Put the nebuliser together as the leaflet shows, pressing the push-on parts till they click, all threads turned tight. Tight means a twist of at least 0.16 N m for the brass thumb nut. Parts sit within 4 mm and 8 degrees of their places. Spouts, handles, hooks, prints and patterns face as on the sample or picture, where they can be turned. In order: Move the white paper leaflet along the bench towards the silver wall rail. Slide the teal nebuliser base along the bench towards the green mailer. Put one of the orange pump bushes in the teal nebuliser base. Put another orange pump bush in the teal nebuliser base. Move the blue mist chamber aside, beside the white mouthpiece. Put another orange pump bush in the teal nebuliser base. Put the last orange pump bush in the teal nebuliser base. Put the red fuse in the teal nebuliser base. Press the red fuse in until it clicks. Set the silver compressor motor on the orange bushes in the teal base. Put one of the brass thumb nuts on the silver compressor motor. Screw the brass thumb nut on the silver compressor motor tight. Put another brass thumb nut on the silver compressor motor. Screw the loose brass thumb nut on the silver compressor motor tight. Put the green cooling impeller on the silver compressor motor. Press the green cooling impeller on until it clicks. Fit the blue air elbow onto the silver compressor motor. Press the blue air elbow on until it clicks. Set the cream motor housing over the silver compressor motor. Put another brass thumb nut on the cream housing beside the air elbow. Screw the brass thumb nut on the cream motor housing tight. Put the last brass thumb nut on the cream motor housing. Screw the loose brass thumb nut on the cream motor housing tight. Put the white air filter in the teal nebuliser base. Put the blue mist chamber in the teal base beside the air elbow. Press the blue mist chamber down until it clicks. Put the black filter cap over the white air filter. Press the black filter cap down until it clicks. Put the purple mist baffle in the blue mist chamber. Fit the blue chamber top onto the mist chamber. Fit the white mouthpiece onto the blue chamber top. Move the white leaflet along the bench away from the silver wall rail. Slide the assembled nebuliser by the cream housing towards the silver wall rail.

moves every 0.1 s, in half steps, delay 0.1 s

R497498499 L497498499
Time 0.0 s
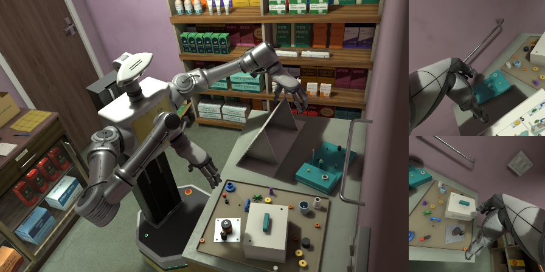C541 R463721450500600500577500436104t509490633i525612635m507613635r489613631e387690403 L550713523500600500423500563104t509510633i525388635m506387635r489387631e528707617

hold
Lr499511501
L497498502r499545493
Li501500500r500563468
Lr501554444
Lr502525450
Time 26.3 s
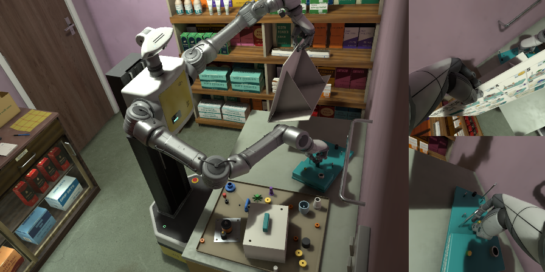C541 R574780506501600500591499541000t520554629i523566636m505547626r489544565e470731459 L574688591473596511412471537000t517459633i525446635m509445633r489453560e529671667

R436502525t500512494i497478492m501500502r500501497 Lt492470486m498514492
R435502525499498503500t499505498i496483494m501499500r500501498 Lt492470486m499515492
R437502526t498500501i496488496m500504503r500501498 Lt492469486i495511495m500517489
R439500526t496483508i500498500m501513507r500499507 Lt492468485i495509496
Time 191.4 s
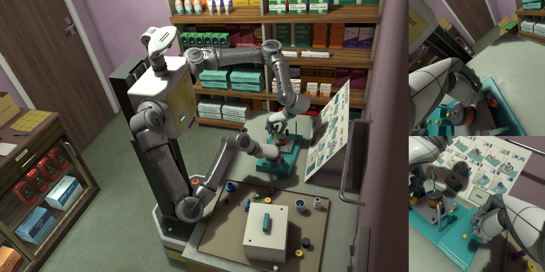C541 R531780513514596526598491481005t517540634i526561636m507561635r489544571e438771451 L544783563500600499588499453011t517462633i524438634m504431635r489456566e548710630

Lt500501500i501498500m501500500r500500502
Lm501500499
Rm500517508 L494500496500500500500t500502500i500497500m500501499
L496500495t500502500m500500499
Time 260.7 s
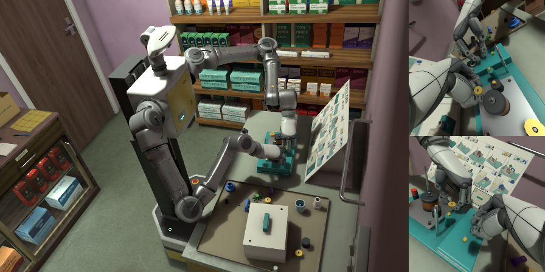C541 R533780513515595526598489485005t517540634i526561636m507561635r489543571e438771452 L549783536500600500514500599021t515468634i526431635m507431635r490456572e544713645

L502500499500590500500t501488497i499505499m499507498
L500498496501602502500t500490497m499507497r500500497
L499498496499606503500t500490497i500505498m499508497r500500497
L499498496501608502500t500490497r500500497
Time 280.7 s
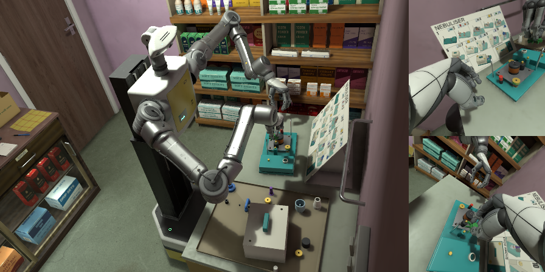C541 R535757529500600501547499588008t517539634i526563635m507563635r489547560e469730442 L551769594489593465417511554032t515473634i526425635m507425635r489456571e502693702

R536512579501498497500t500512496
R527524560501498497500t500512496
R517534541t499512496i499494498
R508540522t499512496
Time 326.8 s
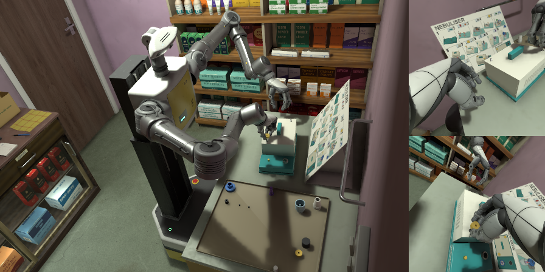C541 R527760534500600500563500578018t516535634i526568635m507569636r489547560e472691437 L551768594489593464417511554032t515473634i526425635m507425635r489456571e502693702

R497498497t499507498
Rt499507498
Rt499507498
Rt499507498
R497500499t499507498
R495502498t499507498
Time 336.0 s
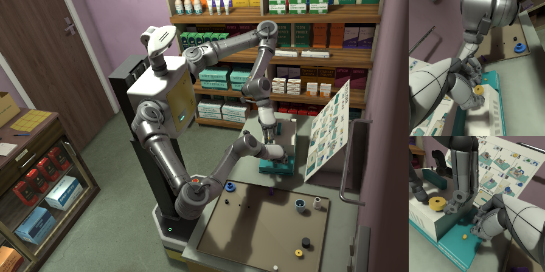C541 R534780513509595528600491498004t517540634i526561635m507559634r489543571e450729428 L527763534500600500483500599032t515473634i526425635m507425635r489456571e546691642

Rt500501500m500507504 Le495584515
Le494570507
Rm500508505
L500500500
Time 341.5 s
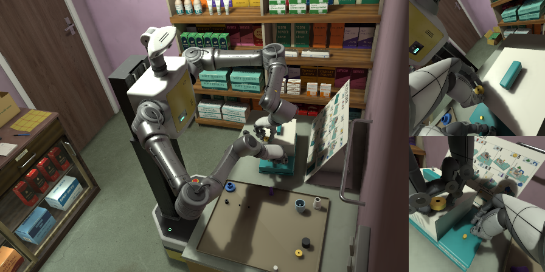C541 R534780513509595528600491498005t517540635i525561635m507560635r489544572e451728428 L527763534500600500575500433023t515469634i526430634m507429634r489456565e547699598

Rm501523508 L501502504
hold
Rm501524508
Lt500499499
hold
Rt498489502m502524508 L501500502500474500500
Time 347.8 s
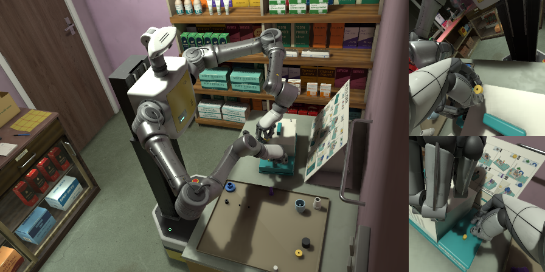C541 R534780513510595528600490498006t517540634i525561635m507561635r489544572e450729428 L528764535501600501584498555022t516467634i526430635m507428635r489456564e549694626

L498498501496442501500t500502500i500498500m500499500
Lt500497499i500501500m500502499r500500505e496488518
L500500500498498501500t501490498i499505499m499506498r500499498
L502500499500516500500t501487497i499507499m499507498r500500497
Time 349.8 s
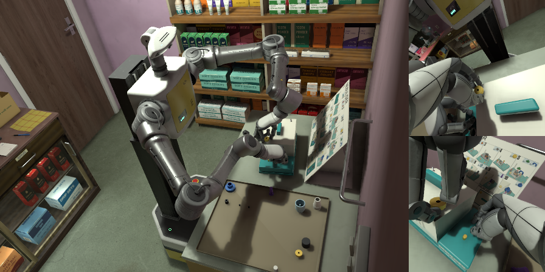C541 R534780513510595528600490498006t517540634i525561635m507561635r489544572e450729428 L528763534501600501599499513022t516468634i525431635m506429635r489455564e550696615

L501502502498382501500
L501498502498394501500t500501501i500499501m501499501r500502508
L500498500496436501500t500499501i500498500e490466547
L500498500i500498500
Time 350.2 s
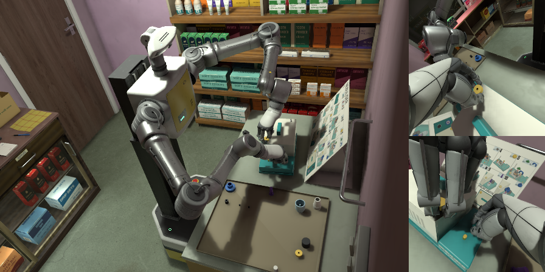C541 R534780513510595528600490498006t517540634i525561635m507562635r489544572e450729428 L527763535501600501562499578022t516467634i525430635m507428636r489456568e548689634

L500500500498498501500t500499500i500501500m500502499r500500501
L500500500500512500500t500496499i500504500m499504499r500499498
L502502499500552500500t501491497i499507499m499507498r500500497
L502500499500592500500t500492498r500500497
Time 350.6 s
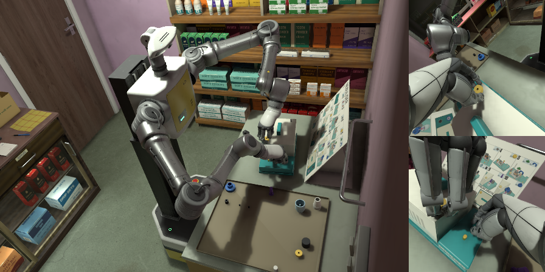C541 R534780513510595528600490498006t517540634i525561635m507561635r489544572e451729428 L527763535500600500562500579020t516466634i525429635m507428636r489457571e547687636

L499500498501616502500t500493498m500506498r500500497e512544406
L497500499501620502500t500492498i499506499m500506498r500500497
L497498499500620500500t500492498r500500497e502520386
L497500499500620500500t500490497m500506498r500499497
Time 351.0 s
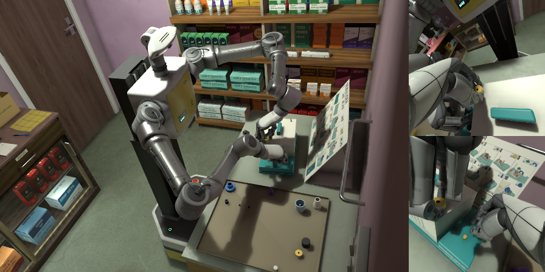C541 R534780513510595528600490499006t517540634i525561635m507561635r489544572e451729428 L528764534500600499598500519017t516464633i525432635m506430635r489456567e550695620

L497500499502620499500t500489497r500499497e489502389
L497500499504608499500t500492498i500503499m500503499
L496500501504566499500t500497500i500501500m500501500r500501501
Lt500499500i500499500m500499500r500501502
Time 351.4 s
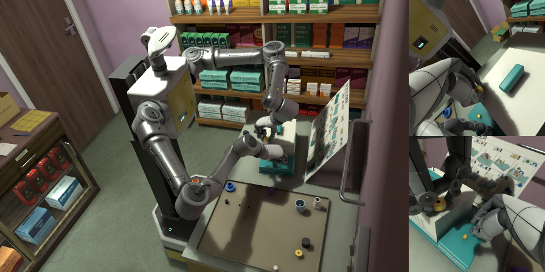C541 R534780513510595528600490499006t517540634i525561635m507561635r489544572e451729428 L528763534499600499581500442017t516466634i525433635m506432635r489455563e548697600

L499500503t500500499i500498500m500498500
Lt500499499m500497500
Lt500499499i500498500
Lt500501500i500497500m500497500
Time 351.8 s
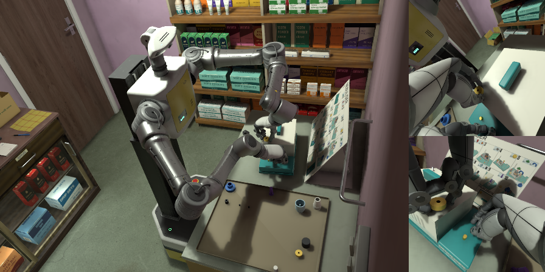C541 R534780513510595528600490499006t517540634i525561635m507561635r489544572e450729428 L527763534500600500574500433022t515468634i525431635m506430635r489456565e547697598

Rm501515507 L500500500499488498500m500499500
L501500502499448498500
L501500502500408500500e512500568
L501500504499386503500
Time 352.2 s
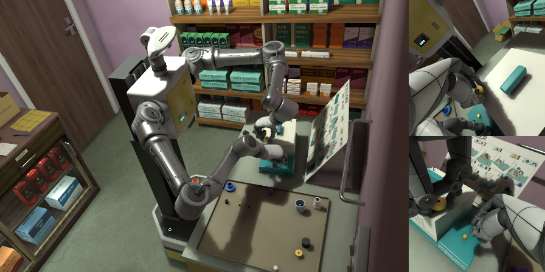C541 R534780513510595528600490499006t517540634i525561635m507562635r489544572e450729428 L527763534501600500588499452025t515469634i525429635m506428635r489456565e548697600

Rm500515507 L504500505499380503500t500499500e509492605
L502500506500380500500
L501500504500382500500t500501500i500499500r500500502e494472611
L501500502498384501500r500500504
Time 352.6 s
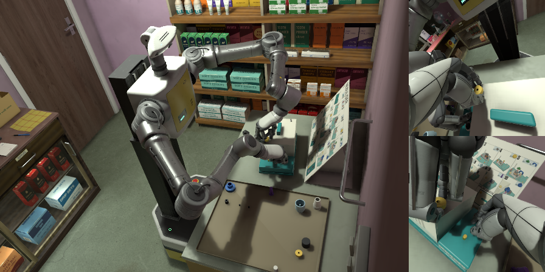C541 R534780513510595528600490498006t517540634i525561635m507562635r489544572e450729428 L527764534501600501595499532024t515469634i525429635m506428635r489456565e550695620

L503500501498392501500t500499500i500501500m501501500r500500506
L498498501496432501500t501496500i500504500m501504500e490466547
Rm500515507 Li501500500m501505500
L500500500t499500500i501500500m500501500
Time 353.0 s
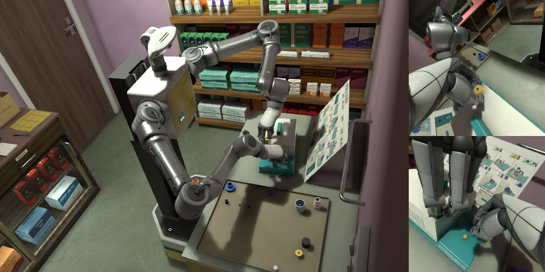C541 R534780513510595528600490498006t517540634i525561635m507562635r489544572e450729428 L527763535500600501560499580022t516468634i525430635m507430635r489457571e547687635

L503500501498508501500t500497499i500501499m500501499r500500499
L503500501500546500500t500495498i499503499m499502498r500500497
L500500500500586500500t500495499
L499500498500610500500t500496499i499503499r500500497e513542410
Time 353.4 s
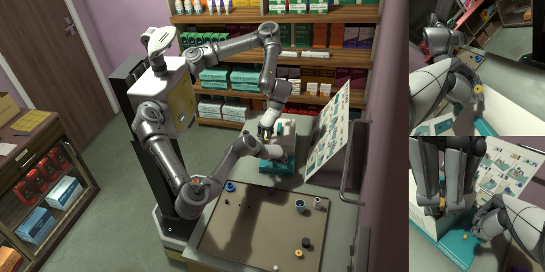C541 R534780513510596528600490498006t517540634i525561635m507562635r489544572e450729428 L528764535501600500574499567019t516465633i526430635m506429635r489456569e548689634

L499500498500618500500t500495499i500503500m500504499r500500497
L497500499500620500500t500494498i500504499r500500497e502520386
Rm501515507 L497500499503620501500t500492497m500504498r500500497
L497500499504618499500t500491497r500499497e491508388
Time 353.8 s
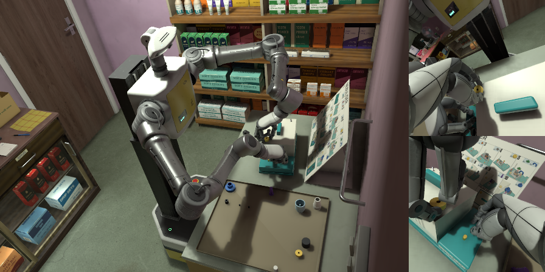C541 R534780513510595528600490499006t517540634i525561635m507561635r489544572e451729428 L528764534500600498600500491018t516465633i525432635m506431635r489456566e550696616

L497500499502614499500t500492498i500501500m500503499
L496498501501576497500t500497499m500501500r500500501
L497498503501524497500t500500501i500499500m500499501
Rm500515507 L499500503501462497500t500501500e505494519
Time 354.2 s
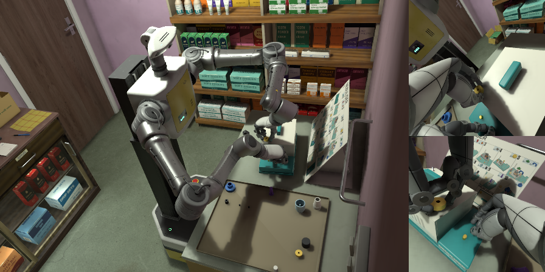C541 R534780513510595528600490499006t517540634i525561635m507561635r489544572e451729428 L527763534499600499575500434018t516467633i526432635m506432634r489456564e548698599

L501500502502414499500i500498500m500498500
L501500504502388499500m500498500e512496585
L502500506501380502500
L502500506500378500500e503486612
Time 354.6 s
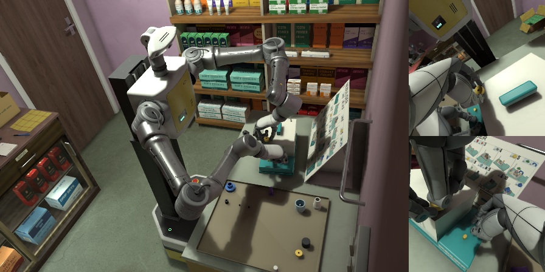C541 R534780513510595528600490499006t517540634i525561635m507562635r489544572e450729428 L527763534501600500597499476022t515469634i526431635m506430635r489456565e549697608

L503500503500378500500e496470610
L501500504498382501500t500498499
L501500504498386501500t500501501i500498501m501500501r500500506
L499498503496422501500t500498501m501499500e488462554
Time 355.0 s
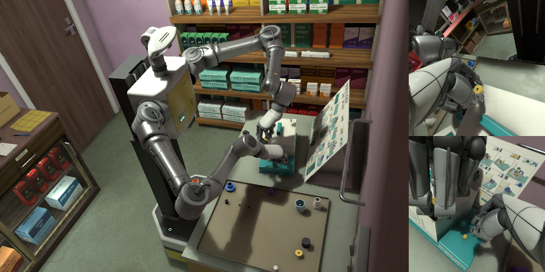C541 R534780513510595528600490498006t517540634i525561635m507562635r489544572e450729428 L528764535501600501577499563021t516467633i526430635m506429635r489456565e549691629

L497498499496466501500r500500505
Lt500499500i500501500m500502499
L502500499498504501500t500495498i499504499m500505499r500500499
L503500501500538500500t501490497i499507498m500507498r500500497
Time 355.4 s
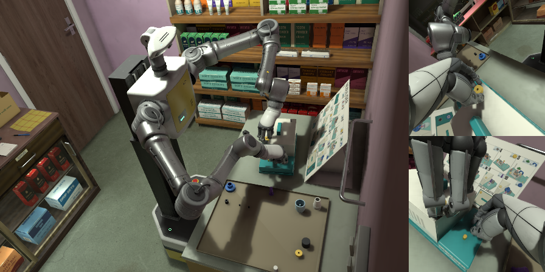C541 R534780513510595528600490498006t517540634i525561635m507562635r489544572e450729428 L527764535500600500559500580022t516467634i526428636m507428635r489456571e547686636

Rm500514507 L502500499500578500500t501491497
L499500498500606500500t500494499r500500497e514544416
L497500499500616500500t500493498m500506498r500500497
L497500499500620500500t500491498r500500497e505528387
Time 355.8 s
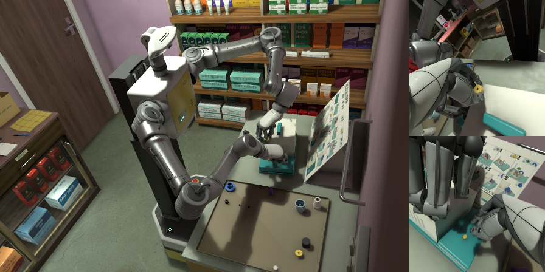C541 R534780513510595528600490498006t517540634i525561635m507561635r489544572e451729428 L528764534501600499593500537018t516465634i525431635m507431635r489456568e549692627

L497500499502620499500t500490497r500500497
L497500499502620499500t500490497r500499497e492506386
Rm501515507 L498500501502618499500t500490497i500503499
L498500501502584499500t500495499i500501500m500501500r501500500
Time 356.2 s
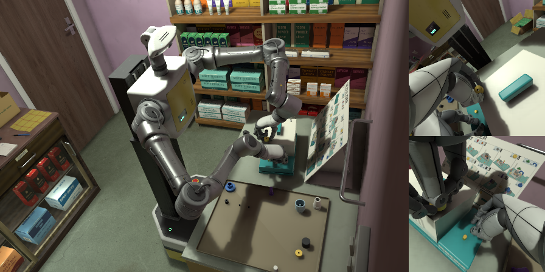C541 R534780513510595528600490499006t517540634i525561635m507561635r489544572e451729428 L528764534499600499589500455018t516466634i525432634m507432634r489456564e549697606

Lt500499500i500499500m500499500r500501502
Lt500500499
L499500503t500500499i500498500m500498500
Li500498500m500498500
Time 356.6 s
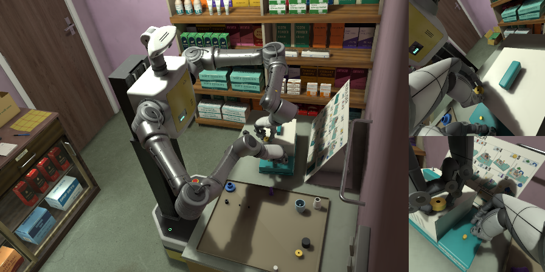C541 R534780513510595528600490498006t517540634i525561635m507561635r489544572e450729428 L527764534499600500574500433021t515469634i525431634m507431634r489456565e547697598

Rm500514507 Lt500499500i500498500m500498500
L501500502499498498500t500499500i500499500
L501500502499466498500i500501500
Re501512504 L501500502502422499500e509496554
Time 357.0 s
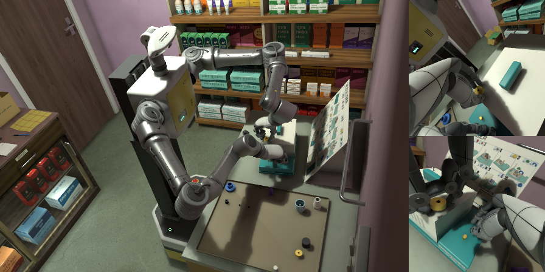C541 R534780513510595528600490499006t517540634i525561635m507561635r489544572e450729428 L527764534500600499576500435024t515469634i525429635m507429634r489456565e547697598

L501500504501392502500
L502500506500382500500e510490601
L502500506500380500500t500498500
L501498504498380501500e498476610
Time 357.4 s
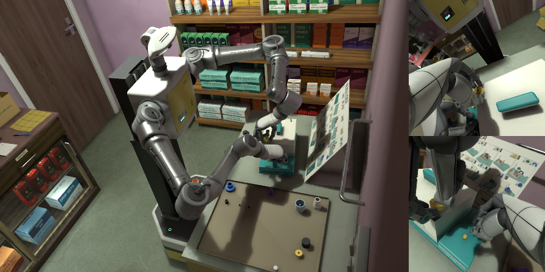C541 R534780513510595528600490499006t517540634i525561635m507561635r489544572e451729428 L527764534501600500600499493023t515469634i525430635m507429634r489456565e549696612

L501500504498382501500
L503500503498384501500t500501500i500497501m500499501r500500503e486450588
L501500502496414501500t500498501i500501501m500499501r500500506
L498496501496458501500t500501500i500498500
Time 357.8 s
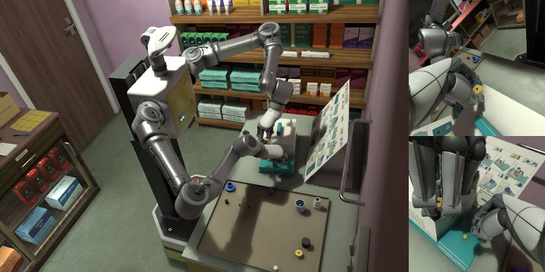C541 R534780513510595528600490498006t517540634i525561635m507561635r489544572e450729428 L527764535501600502567498574024t515468634i526429635m507427635r489457567e548688632

L497498499496490501500t500496499i500502499m500502499r500500502
L502500499498502501500t501490497i499505499m499506498r500499497
L502502499500530500500t501487497i499507499m499508498r500500497
L502502499500572500500t501488497r500500497
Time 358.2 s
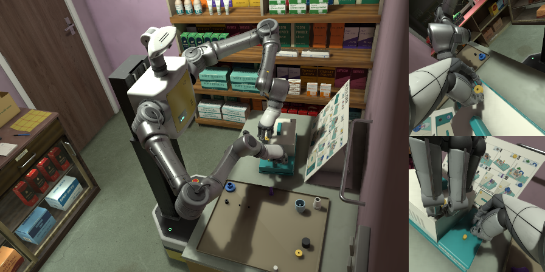C541 R534780513510595528600490498006t517540634i525561635m507561635r489544572e451729428 L527763535500600500561500579019t516465633i525430635m507429635r489456569e547686636

L499502498500604500500t500490497i499507498m500506498r500500497e514548422
L499500498501616502500t500491497
L497500499500620500500t500490497r500499497e506528389
L496500500500620500500t500490497i500505499r500499497
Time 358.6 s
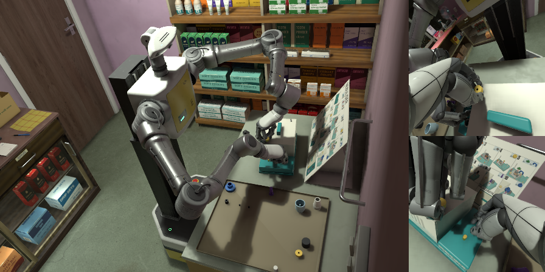C541 R534780513510595528600490499006t517540634i525561635m507561635r489544572e451729428 L528764535500600499598500521017t516465633i525432635m506431635r489456565e549694623

L496500500502620499500t500489497e494508385
L496500500504620499500t500489497i500503499m500504499r500499497
L496500500502594499500t500494499i499501500m500501500r500500499
L496500501502548499500t500499500i500499500m500499500r500500501
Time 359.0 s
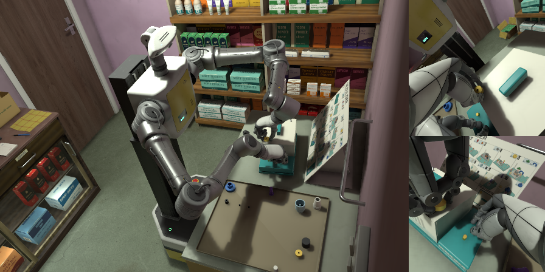C541 R534780513510595528600490499006t517540634i525561635m507561635r489544572e451728428 L528764534500600499582500442017t516466634i526433635m506432634r489455562e548696602

Re499514503 L497500503502488499500t500499500e501496502
L499500503502432499500t500500499i500498500m500498500
L499500503502394499500t500499499m500498500e513496574
L501500504501382502500t500499499i500498500m500498500
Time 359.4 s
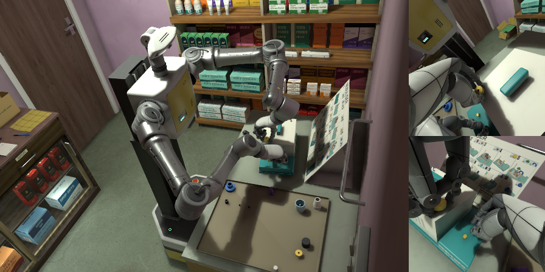C541 R534780513510595528600490499006t517540634i525561635m507562635r489544572e451729428 L527763534501600500591499458022t515469634i526432635m506431635r489455563e548696602

L502500506499380503500i500499500m500499500e505486611
L501500504498380501500
L501498502500380500500
L501500502500382500500t500501500r500501501e487456592
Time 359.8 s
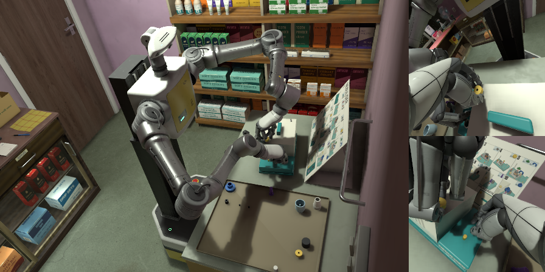C541 R534780513510595528600490498006t517540634i525561635m507561635r489544572e450729428 L527764534501600501592499539022t515468634i525430635m506429635r489455563e549693622

L501498502496406501500t500499501i500501501m501502501r500502508
L498498501494450502500t500497501i500498501m501499501
Rm500513507
L500500500498500501500t500498499i500501499m500502499
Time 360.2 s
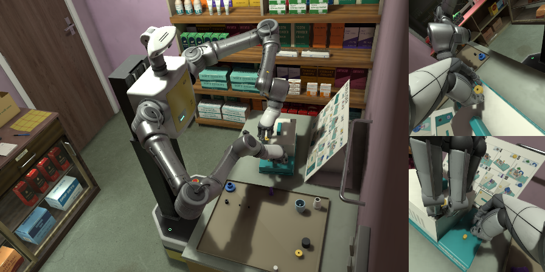C541 R534780513510595528600490498006t517540634i525561635m507562635r489544572e450729428 L527764535500600500559500581022t516467634i526430636m507428636r489457571e547686636

L502500499500522500500t501493498i500507499m499507498r500499498
L502500499502562499500t501488496i499509498m499509497r500500497e510530458
L500500500500598500500t501490498r500500497e513542427
L499500498500616500500t500490497r500500497
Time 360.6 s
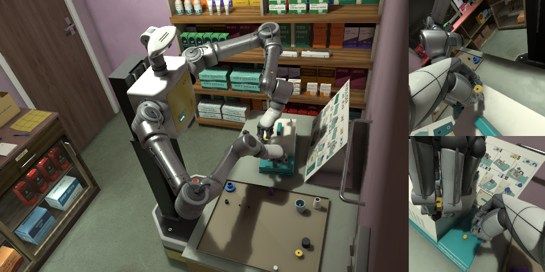C541 R534780513510596528600490498006t517540634i525561635m507561635r489544572e451729428 L527764535501600500579499561017t516464634i526432635m506430635r489456569e548689633

L497500499500620500500t500490497r500500497e506530391
L497500499502620499500t500490497r500500497
L497500499502620499500t500489497r500499497e494508385
L497500499502620499500t501488496i500504499m500505498r500499497
